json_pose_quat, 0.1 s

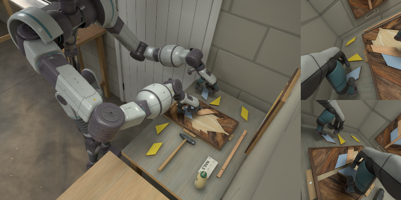R 636 145 899, 1 0 -100, 90 45 1, 19, tips 24 30 134, 25 84 136, 9 55 79. L 670 370 901, 1 1 -100, -99 -13 -1, 27, tips 24 -25 133, 25 -91 135, 8 -55 93. Base. Camera 805 -719 1897, -30 62 -73, 89 46 3
{"right": {"position": [0.636, 0.145, 0.899], "rotation": [0.005, 0.526, 0.850, 0.002], "gripper": 0.019, "thumb": [0.024, 0.030, 0.134], "index": [0.025, 0.084, 0.136], "middle": [0.009, 0.055, 0.079]}, "left": {"position": [0.670, 0.370, 0.901], "rotation": [0.004, -0.751, 0.660, 0.000], "gripper": 0.027, "thumb": [0.024, -0.025, 0.133], "index": [0.025, -0.091, 0.135], "middle": [0.008, -0.055, 0.093]}, "base": [0.000, 0.000, 0.000]}

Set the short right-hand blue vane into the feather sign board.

{"right": {"position": [0.637, 0.145, 0.896], "rotation": [0.000, 0.528, 0.849, 0.005], "gripper": 0.004, "thumb": [0.025, 0.041, 0.130], "index": [0.027, 0.072, 0.131], "middle": [0.009, 0.055, 0.080]}, "left": {"rotation": [0.004, -0.751, 0.660, -0.001], "gripper": 0.028, "middle": [0.008, -0.054, 0.092]}}
